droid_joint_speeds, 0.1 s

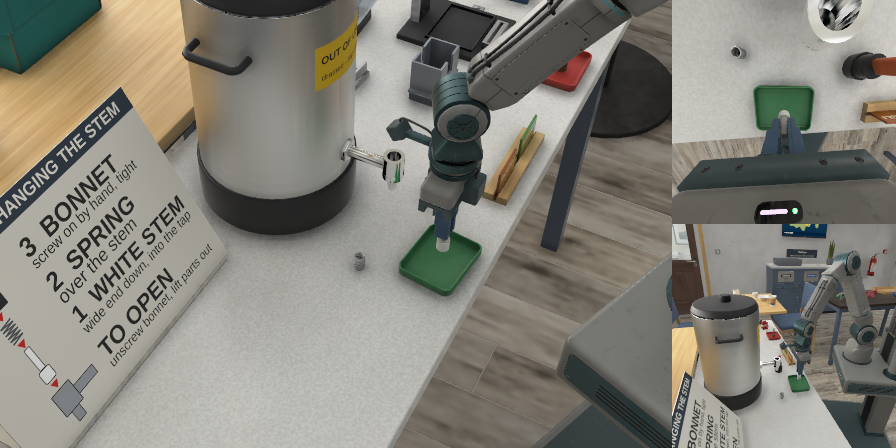R joints -8 21 29 123 -16 40 27, 396 223 83, 0 0 -100, 36 -93 0, 9. Torso joints 417. Camera -207 962 1105, 51 -45 -73, -66 -76 1

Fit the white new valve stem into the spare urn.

[0.18, -0.43, 0.15, -0.26, 0.38, 0.63, -0.35, 1.00, 0.000]
